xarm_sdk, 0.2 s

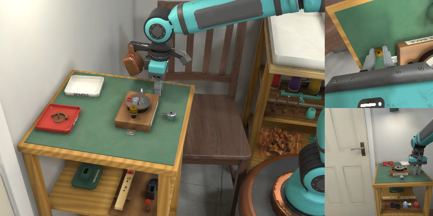R 617 -101 857, 0 0 -100, 14 99 0, 20. Camera 592 865 1523, 1 -79 -61, -100 -4 3
arm.set_servo_cartesian([617.3, -101.1, 856.6, 179.9, 0.0, 171.8])
arm.set_gripper_position(157)

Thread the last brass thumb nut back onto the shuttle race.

arm.set_servo_cartesian([617.3, -100.7, 861.8, 179.9, 0.0, 172.6])
arm.set_gripper_position(0)
